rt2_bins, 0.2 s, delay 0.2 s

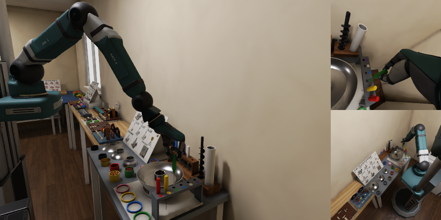R 574 -332 234, 0 0 -100, 83 -56 0, 3, tips 15 35 124, 16 60 125, 7 45 62. Base. Camera 325 -962 564, 31 92 -22, 95 -32 0

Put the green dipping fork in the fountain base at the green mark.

0 128 128 108 128 128 128 253 128 128 128 128 128 128 128 128 128 128 128 128
